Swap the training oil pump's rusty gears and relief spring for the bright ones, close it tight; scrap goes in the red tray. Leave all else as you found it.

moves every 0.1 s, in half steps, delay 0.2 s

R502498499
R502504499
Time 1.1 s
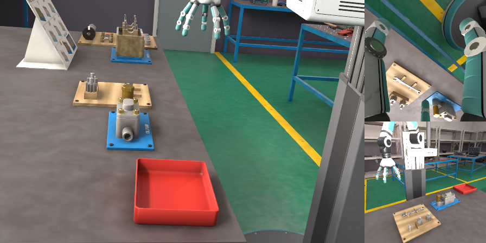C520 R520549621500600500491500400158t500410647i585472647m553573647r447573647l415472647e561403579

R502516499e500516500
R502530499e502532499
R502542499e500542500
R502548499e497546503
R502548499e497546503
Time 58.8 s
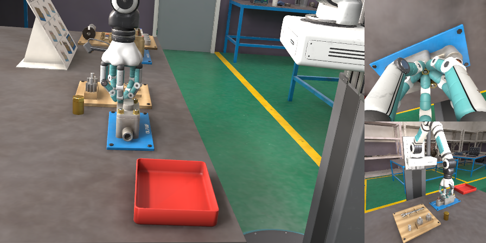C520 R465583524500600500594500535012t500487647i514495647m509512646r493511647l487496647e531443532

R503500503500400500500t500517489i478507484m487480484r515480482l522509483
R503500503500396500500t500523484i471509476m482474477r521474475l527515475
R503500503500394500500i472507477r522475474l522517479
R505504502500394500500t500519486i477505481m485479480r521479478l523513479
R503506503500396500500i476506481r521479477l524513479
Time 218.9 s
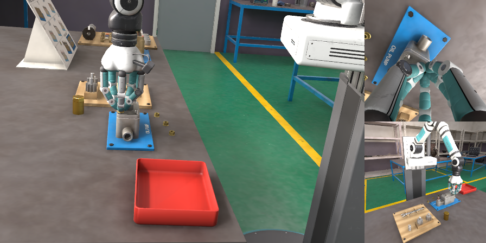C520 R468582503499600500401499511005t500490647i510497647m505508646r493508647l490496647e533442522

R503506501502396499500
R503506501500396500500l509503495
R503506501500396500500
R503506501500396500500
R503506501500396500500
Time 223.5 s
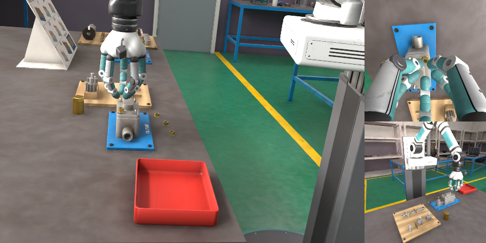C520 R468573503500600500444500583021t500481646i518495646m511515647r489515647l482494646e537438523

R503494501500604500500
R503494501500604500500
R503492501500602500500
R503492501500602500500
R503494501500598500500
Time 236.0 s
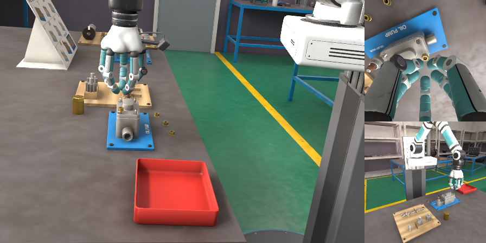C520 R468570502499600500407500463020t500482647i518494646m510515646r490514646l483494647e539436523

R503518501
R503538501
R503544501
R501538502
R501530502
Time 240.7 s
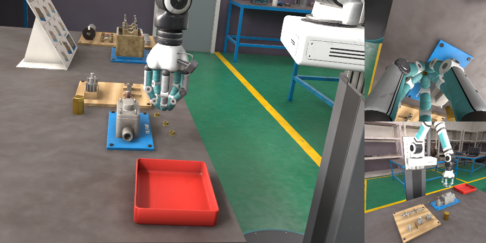C520 R497580501500600500409500542008t500487647i511496646m506509645r493510646l487497646e546430520

R503566503498566501500
R501548502500540500500
R503534501500520500500
R503524501t499512493m493491494r506488492
R503512501
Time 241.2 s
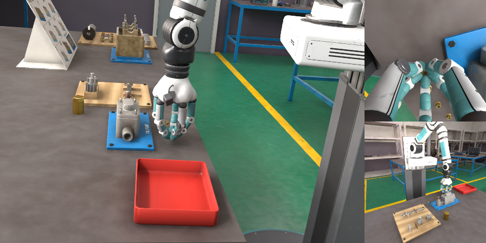C520 R501598501500600500456500590008t500487647i511496646m507509645r493510646l487497646e537441515

R501502502
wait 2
Rt499509495i490502494m495493495r505491494l513501493
Rt500503498i497501498m498498498r502497498l504500498
Rt500499500i501500500m500501500r500501500l499500500
hold
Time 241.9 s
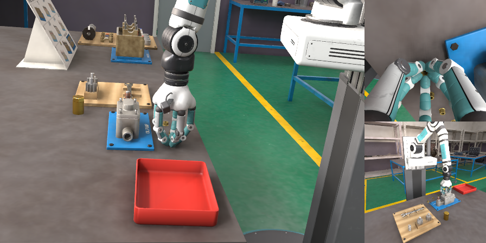C520 R501602501500600500458500591008t500487647i511496646m507509646r493510646l487497646e535444515

Rt500499500m500501500r499500500
Rt500499500i501500500m501500500r499500500l500500499
Rt500497499i503499499m502502499r498502499l498499499
Rt500494500i506498500m504504500r497505500l495497500
Rt500495500m503505500l495497500
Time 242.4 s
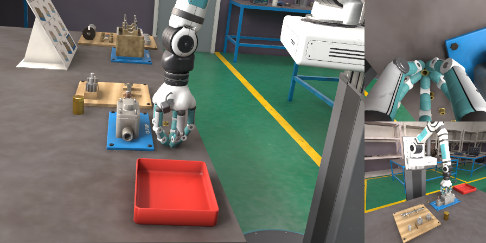C520 R501602501500600500458500591012t500485647i513496646m508511646r491511646l485497646e535444515

Rt500497500r498503501l497498501
R503496501m501502501
R503480501
R503468501
R501474502
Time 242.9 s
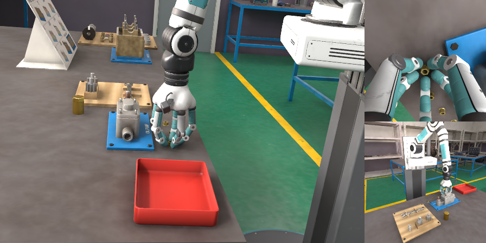C520 R501601501500600500458500591023t500480646i519494646m511515646r489516646l481494646e535443515

hold
hold
hold
R503472501500480500500t500496500i504499500m503503500r497503500l497498500
R499444503500458500500t500493500i507498500m505506500r495506500l493497500
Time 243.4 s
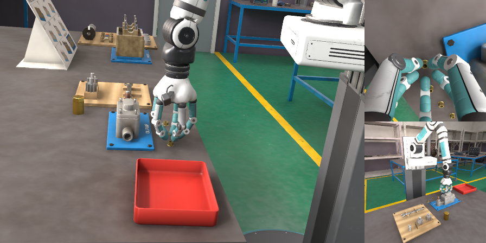C520 R501597501500600500458500591023t500480646i519494646m511516647r489516647l481494647e537440516

R487422510500440500500t500490500i510497500m506509500r494509500l490496500
R470416517500426500500t500489500i511496500m507510500r493510500l489496500
R444428527500420500500t500491500i510497500m506508500r494508500l491497500
R422448536500418500500l494498500
R413462540500418500500m502503500r498503500
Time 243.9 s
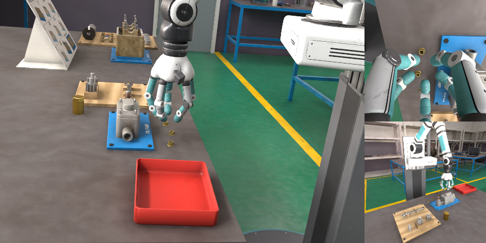C520 R498582502500600500424500565042t500470646i527491646m517523646r483523646l473491646e545431521

R415470541500422500500
R428476536500434500500
R446480526501448502500
R472488516501472502500
R492494506
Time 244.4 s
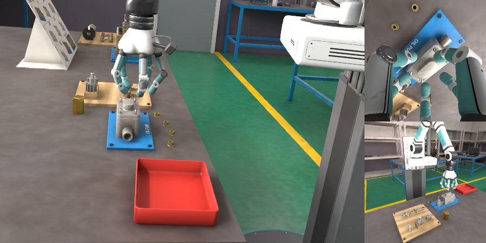C520 R476572512500600499400500499054t500465646i534489646m521529647r479529646l467489646e541433528

hold
R503500501500500500500
hold
hold
R503518503
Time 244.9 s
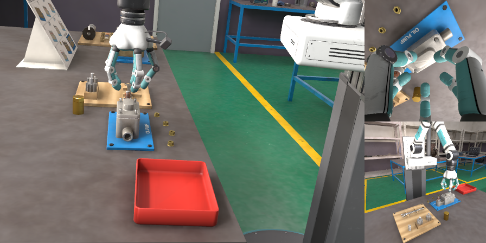C520 R472571514500600500401500486055t500465646i534489646m521529647r479529646l467489646e540433529

R503540503
R503546503
R503538501
R503528501501502502500
R503522501
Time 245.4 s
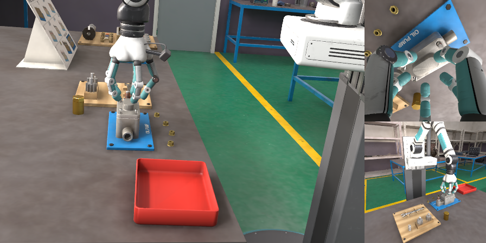C520 R472579514500600500401500486055t500465646i534489646m521529647r479529646l467489646e536437528

R501512502
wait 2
Ri500500501l499500501
Rt500501500m499499500r501499500l500501500
Rt500504500i496501500m497496500r503496500l504502500
Ri495501500
Rt500504500i499500500m497496500r503496500l499500500
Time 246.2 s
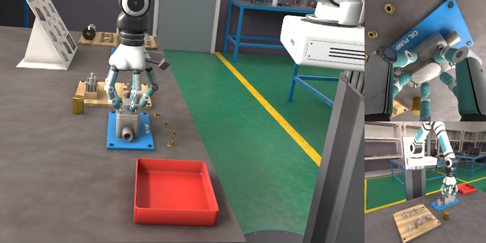C520 R472583514500600500401500487054t500465646i534489647m521529647r479529646l467489646e534440527

Rt500504500m497496500r503496500
Rt500504500m497496500r503496500
Rt500504500m497496500r503496500
Rt500504500m497496500r503496500
Rt500504500m497496500r500499500
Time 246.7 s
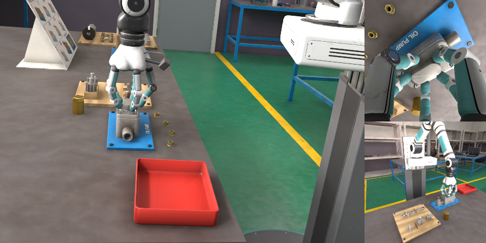C520 R472583514500600500401500487041t500471646i532490647m517523647r483523647l468490646e534440527

Rt500504501m500499500
Rt500504501r499501500
Rt500505500m501501499
Rt500506500
Rt500506500
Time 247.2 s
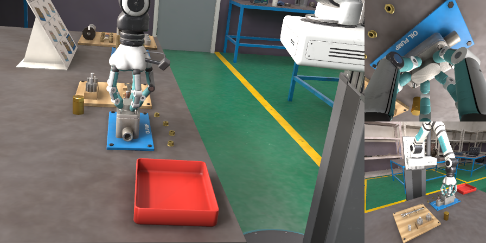C520 R472583514500600500401500487034t500477647i533489647m515521647r484522647l467490646e534440527

Rt500506500
Rt500504498i494502498m497495498r504495498l504501499
Rt500511493i483505493m490485492r511485491l516504494
Rt500518487i473508486m484477484r517476483l526508487
R503496501t500520486i472510485m483475482r517475482l527509485
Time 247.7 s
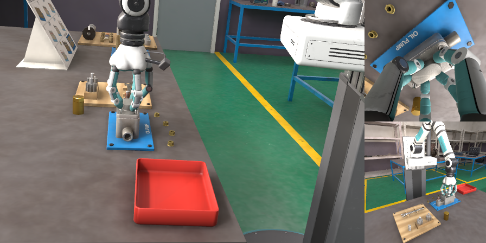C520 R472583514500600500401500487031t500483648i532490647m515522647r484522647l468490646e534440527

R503484501t500519487i474510486m485476483r514476484l525510486
R501472502t500519488i476511487m487476484r508476486l524511487
R501468502m489475484r506476486
R501466502r505475486l523512487
R501460502m492475485
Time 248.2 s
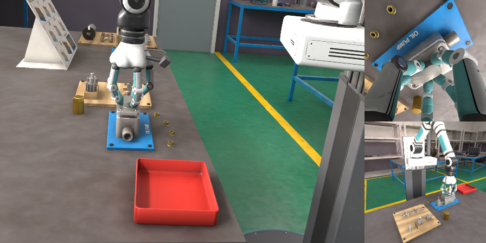C520 R472581514500600500401500487024t500485645i528490645m510520645r492520644l472489645e535439528

R503456501i476511487m493474485r504474486l523513487
R503470501
Ri476512487m494473485r503473486
hold
Rm495473484r502473486l523514487
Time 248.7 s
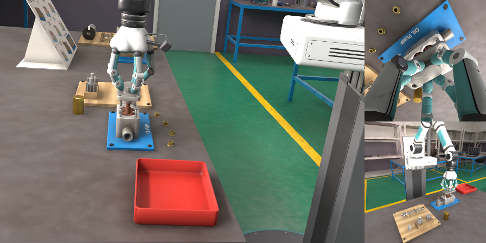C520 R472572514499600500401499487024t500485645i528490645m510520645r491520644l472489645e540434529

R496498502
R473496498i476513486m495472484r501472486l522515487
R442496491
R412498486m496472484r500471486
R394502485
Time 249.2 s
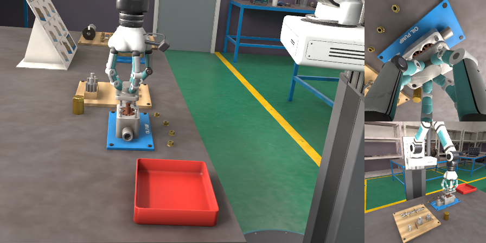C520 R469572514500600500401500487024t500484645i528490645m510520645r491520645l472489645e538435528

R394520485m497471484r499471485l522516486
R409546488
R445576492m498470484r499470485l522517486
R480592498
R498580501
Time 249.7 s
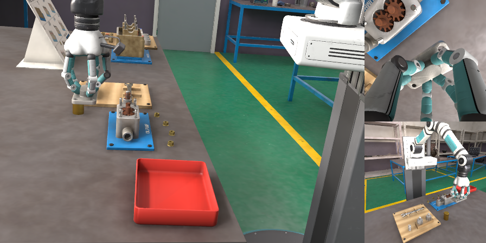C520 R445576510500600500401500487024t500484645i528490645m510520645r490520645l472489645e524454526

R503558501i477514486m499470484l522517486
R503538501
R503526501
R503512501
hold
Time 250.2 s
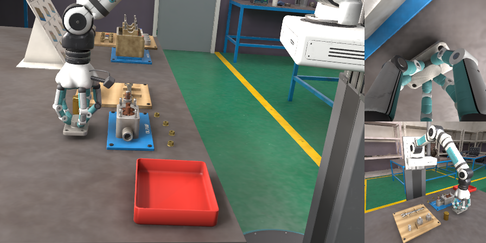C520 R440597509500600500401500487024t500484646i528490645m511520645r490520645l471489645e517469525

Ri477515486l522518486
hold
R501498502t500515491i482512490m496476487r502477489l519510490
Rt500505497i494504497m498492497r501493497l506505497
Rt500499500i500500501m501500500r499500500l500500501
Ri501500500m501500500l499500500
Rm501500500r499500500
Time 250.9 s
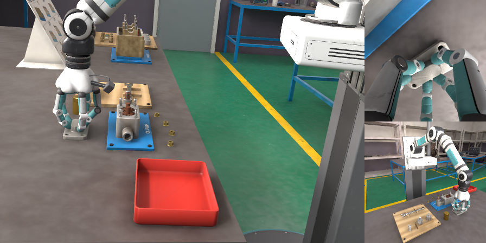C520 R440599509500600500401500487025t500484646i529490645m511520645r490520645l471489645e517470525

R503498501t500500499i500500499m501500499r499500499l499501499
Rt500498500i502500500m503501500r497502500l497500500
Rt500490500i507498500m507505500r493505500l492499500
Rt500482500i513497500m511509501r488509501l486497501
Rt500485500i510498500m509508501r491507501l490498501
Ri505499501m504504501r495503501l495499501
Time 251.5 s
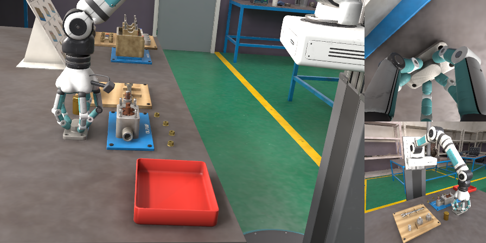C520 R440599509500600500401500487037t500477646i534488646m515524645r486524645l466488645e517470525

Ri500500501m501500501r499500501l500500501
Ri498501501l502501501
Ri497501500l503501500
Rt500500501i497501500l503501500
Ri497501500l503501500
Ri497501500l503501500
Ri497501500l503501500
R501494502i497501500l503501500
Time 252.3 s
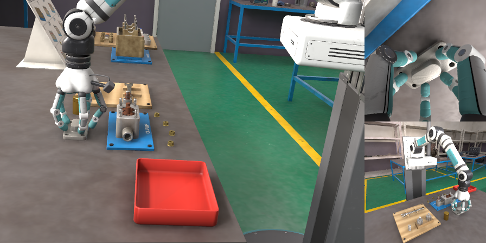C520 R440599509500600500401500487055t500464647i538488647m521529647r479529647l461487647e517470525

R501474502i497501500l503501500
R503456501l503501500
R503466501
hold
hold
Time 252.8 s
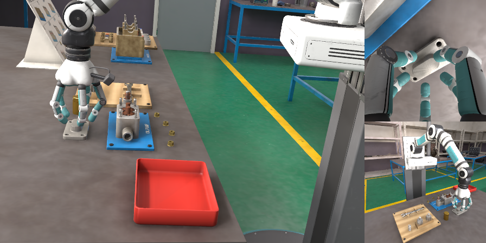C520 R440593509499600500401499487055t500464647i534489647m521529647r479529647l466489647e518467525

hold
R503498503
R505480502500504500500t500504500i497501500m497497500r502497500l503501500
R507448501500510500500t500508500i493502500m495494500r504494500l507502500
R527426502500516500500t500511500i491503500m494491500r506492500l510503500
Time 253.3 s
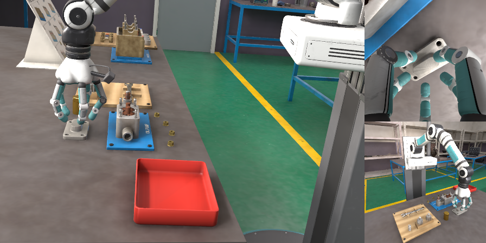C520 R440593509500600500401500487055t500465647i534489647m521529647r479529647l466489647e518466525

R562420505500520500500t500512500i489504500m493490500r507491500l511504500
R593432505500524500500t500506500i489504500m495493500r507491500l511504500
R611454506500524500500t500506500i495502500m496495500r503495500l505502500
R610474505499522498500t500502499m498498499r501498499l502501499
R595482504499518498500t500508497i493502496m494492496r504493496l508502496
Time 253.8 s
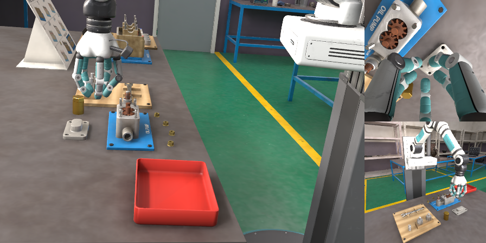C520 R455575510499600500400499505029t500478647i521493647m513518647r487518647l479493647e529447526

R564488504499512498500t500501500i498501500m499498500r501498500l502501500
R528494504499506498500
R505498502
Rm501501500
hold
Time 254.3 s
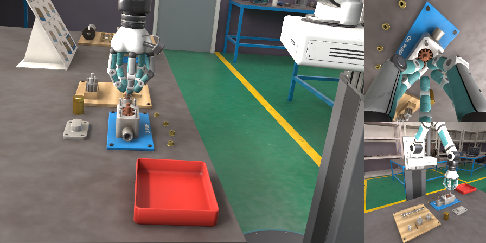C520 R472572510500600500402500517021t500481647i518494647m511514647r489515646l482494646e540434527

R503510501
R502534504
R502548504
R501546502
R501538502
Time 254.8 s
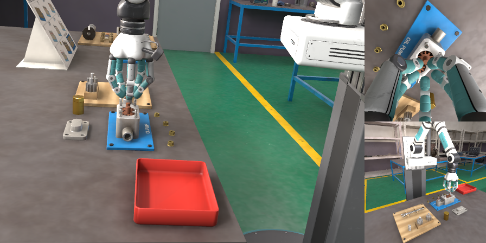C520 R472577511500600500401500517022t500481647i518494647m511515646r489515647l482494647e538436526

R503530501
R503518501
R503506501
hold
hold
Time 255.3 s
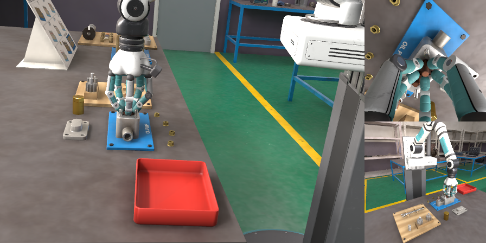C520 R472586510500600500401500517022t500481647i518494647m511515646r489515647l482494647e533442525

hold
Rt500504500i496501500m498498501r503497500l504501500
Rt500506500i495501500m497497501r503496500l505502500
Ri494502500m497496500r504496500l505502500
Rt500506499i494502499m496495499r504495499l506502499
Rt500506499i494502499m496495499r504495499l506502499
Rt500505500i494502500m497495500r503495500l506501500
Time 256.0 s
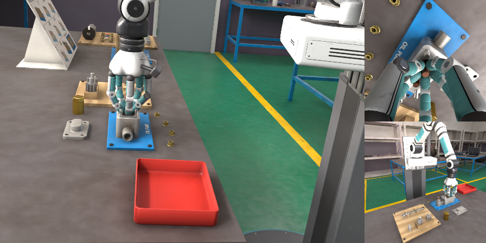C520 R472586511500600500401500517014t500486647i514495647m509513647r491512647l486496647e533442525

Rt500503499i495501498m498497498r502496498l504501498
Rt500508495i487504492m493490492r508489492l513504492
Rt500514489i480507484m488483485r513483484l520506484
Rt500516489i477507483m486481484r514481483l522507483
R501488502i478507484m487482485r513482484l521507485
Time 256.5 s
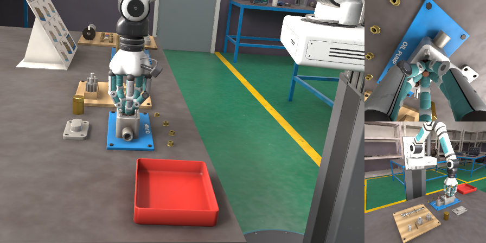C520 R472586511500600500401500517008t500488647i511496648m507510647r493510647l489497647e533442525

R503474501
R503464501l520506486
R503460501
R501460502
R501460502
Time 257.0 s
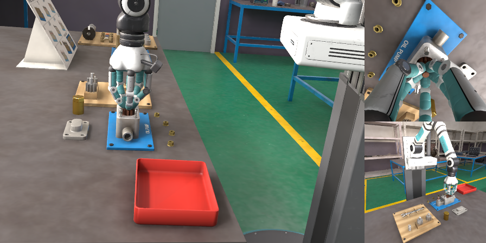C520 R472582510500600500401500517006t500489646i511496646m507509646r494509646l490497646e535440526

R502454504
R501438502
R503444501
R503472501
R503494501
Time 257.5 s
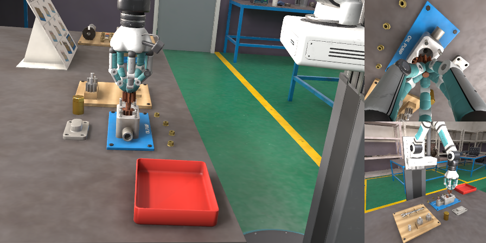C520 R472570511500600500401500517006t500489646i511496646m507509646r494509646l490497646e541433527

hold
hold
R515486474
R529478445
R543478415
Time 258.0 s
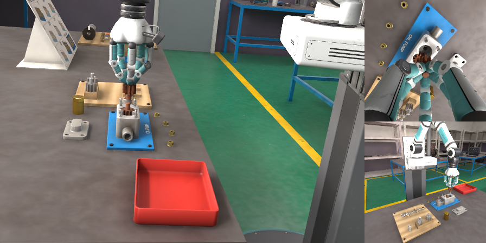C520 R472566510500600500401500517006t500489646i511496646m507509646r494509646l490497646e543431528

R551484399
R555488391
R557494390i479508484m488482486r513483486
R557498390
R557498390
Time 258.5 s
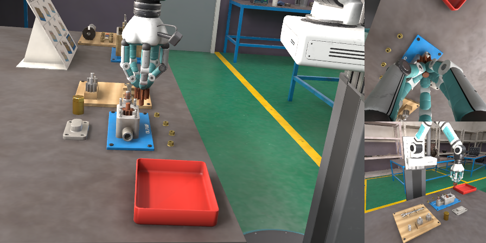C520 R483562487500600500401500517006t500489646i511496646m507509646r494509646l490497646e550428518

R556498388
R556496388
R557498390
R557504390
R553522396
